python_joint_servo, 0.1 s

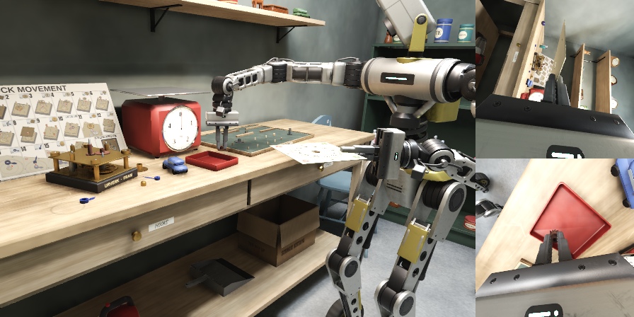R joints 91 49 -101 68 -85 80 -52, 536 -357 72, 0 0 -100, 95 -32 0, 12. L joints -4 32 -7 125 48 -24 77, 486 170 170, 86 -50 0, 0 0 100, 1. Torso joints 435. Base. Camera 1100 725 370, -49 -83 -27, -87 50 3
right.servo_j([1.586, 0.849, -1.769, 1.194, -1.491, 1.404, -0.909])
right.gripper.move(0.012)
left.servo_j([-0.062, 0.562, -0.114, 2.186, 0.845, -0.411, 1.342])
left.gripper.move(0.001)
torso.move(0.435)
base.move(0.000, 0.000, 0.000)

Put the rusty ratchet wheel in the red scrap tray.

right.servo_j([1.569, 0.845, -1.771, 1.189, -1.496, 1.384, -0.910])
right.gripper.move(0.000)
left.servo_j([-0.064, 0.563, -0.116, 2.185, 0.848, -0.399, 1.338])
left.gripper.move(0.000)
